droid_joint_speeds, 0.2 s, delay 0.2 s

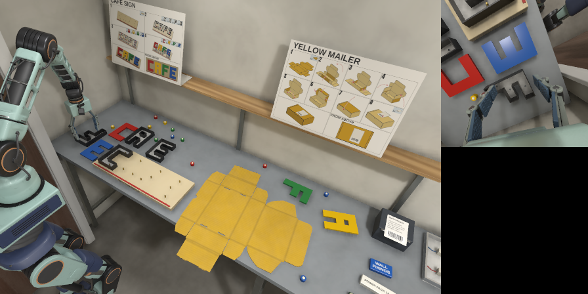R joints -18 48 20 97 -24 40 -28, 465 277 852, -1 -1 -100, -98 19 1, 95. Torso joints 394. Base. Camera -151 -836 1760, 66 36 -66, 52 -85 5

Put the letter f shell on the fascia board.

[-0.05, 0.11, 0.02, -0.11, -0.05, 0.00, -0.09, 0.31, 0.000, 0.000, 0.000, 0.00]
